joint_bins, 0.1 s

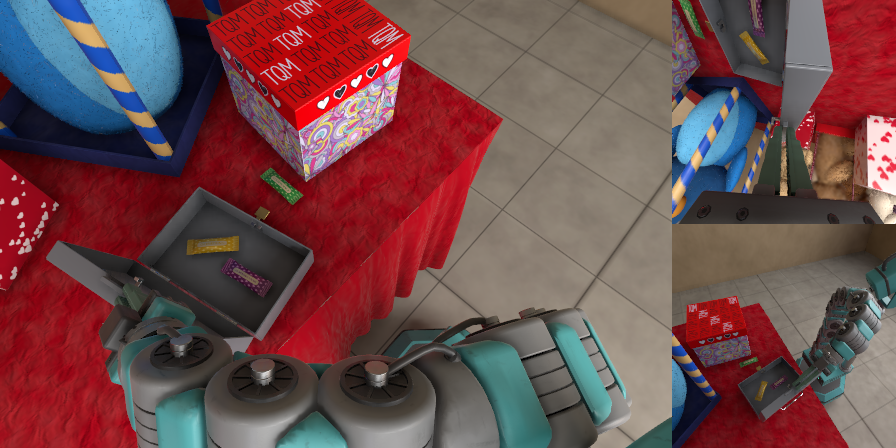R joints -59 0 -1 17 -41 27 37, 469 308 232, 78 3 -62, -21 95 -22, 6. Torso joints 182. Camera 195 231 708, 31 -31 -90, -72 -69 -1

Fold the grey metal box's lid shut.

130 126 131 129 129 126 131 9 128
